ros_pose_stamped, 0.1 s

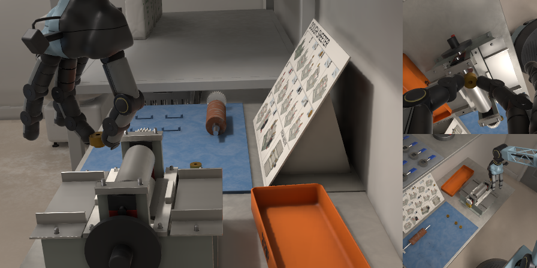R 663 -382 247, 0 1 -100, -91 41 0, 17, tips 0 -20 175, 30 95 176, 0 20 177, -30 96 176. Camera 892 -1083 503, -12 93 -35, 99 12 -4
pose: {position: {x: 0.6628, y: -0.3816, z: 0.2471}, orientation: {x: -0.541, y: 0.841, z: 0.002, w: 0.004}}
gripper: {position: 0.0167}
thumb: {thumb_x: 0.0000, thumb_y: -0.0202, thumb_z: 0.1751}
index: {index_x: 0.0303, index_y: 0.0948, index_z: 0.1759}
middle: {middle_x: 0.0000, middle_y: 0.0197, middle_z: 0.1775}
ring: {ring_x: -0.0303, ring_y: 0.0960, ring_z: 0.1761}

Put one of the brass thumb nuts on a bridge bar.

pose: {position: {x: 0.6624, y: -0.3892, z: 0.2389}, orientation: {x: -0.580, y: 0.814, z: -0.003, w: 0.005}}
gripper: {position: 0.0021}
thumb: {thumb_x: 0.0000, thumb_y: -0.0033, thumb_z: 0.1681}
index: {index_x: 0.0303, index_y: 0.0956, index_z: 0.1752}
middle: {middle_x: 0.0000, middle_y: -0.0075, middle_z: 0.1647}
ring: {ring_x: -0.0303, ring_y: 0.0958, ring_z: 0.1762}
